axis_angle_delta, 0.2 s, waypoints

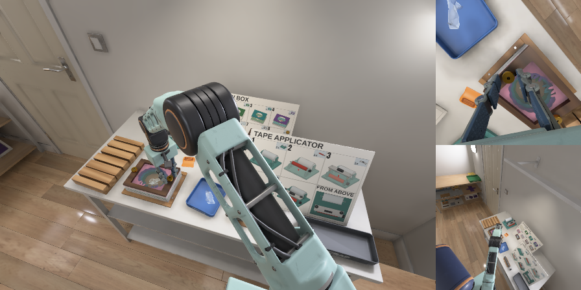R 397 490 94, 2 1 -100, -87 50 -1, 35. Base. Head 17 46. Camera -3 159 767, 67 21 -72, 30 -96 0

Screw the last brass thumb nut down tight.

position: 0.0 0.1 0.0; rotation: -0.02 -0.01 1.00 28.0
base: 0.0 0.0 0.0
